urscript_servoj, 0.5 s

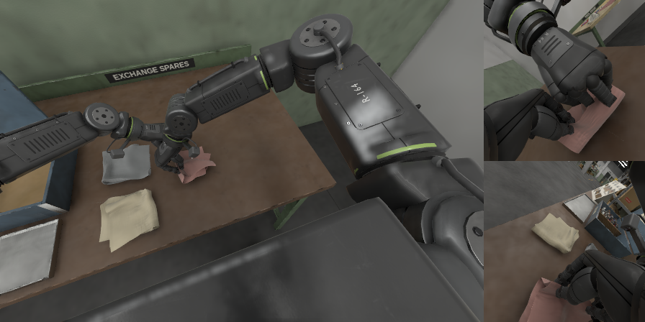R joints 97 14 -115 97 101 -38 -14, 436 67 65, -1 -15 -99, 0 99 -15, 0, tips 9 30 105, 20 40 105, 6 43 106, -8 36 47, -18 35 43. L joints 81 40 -99 88 124 -46 -62, 514 68 65, 0 -15 -99, 1 99 -15, 0, tips 12 -32 105, 21 -40 105, 6 -42 106, -8 -36 47, -18 -35 43. Torso joints 689. Base. Head -20 58. Camera 119 -23 544, 49 -18 -85, -34 -94 0
servoj([1.6853, 0.2526, -2.0066, 1.6937, 1.7712, -0.6714, -0.2446]) # right
rq_move(255) # right
set_thumb([0.009, 0.030, 0.105]) # right
set_index([0.020, 0.040, 0.105]) # right
set_middle([0.006, 0.043, 0.106]) # right
set_ring([-0.008, 0.036, 0.047]) # right
set_little([-0.018, 0.035, 0.043]) # right
servoj([1.4106, 0.6919, -1.7216, 1.5332, 2.1623, -0.7950, -1.0871]) # left
rq_move(255) # left
set_thumb([0.012, -0.032, 0.105]) # left
set_index([0.021, -0.040, 0.105]) # left
set_middle([0.006, -0.042, 0.106]) # left
set_ring([-0.008, -0.036, 0.047]) # left
set_little([-0.018, -0.035, 0.043]) # left
set_torso([0.689])
set_base([0.000, 0.000, 0.0000])
set_head([-0.3465, 1.0132])

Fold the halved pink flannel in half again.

servoj([1.6350, 0.1062, -2.0510, 1.5636, 1.7466, -0.6550, -0.2081]) # right
set_thumb([0.017, 0.067, 0.084]) # right
set_index([0.013, 0.022, 0.095]) # right
set_middle([0.003, 0.024, 0.094]) # right
set_ring([-0.009, 0.036, 0.046]) # right
set_little([-0.018, 0.034, 0.043]) # right
servoj([1.2925, 0.7432, -1.6638, 1.4667, 2.2241, -0.8186, -1.2664]) # left
set_thumb([0.018, -0.070, 0.083]) # left
set_index([0.013, -0.022, 0.096]) # left
set_middle([0.003, -0.024, 0.094]) # left
set_torso([0.690])
set_base([0.000, 0.000, 0.0001])
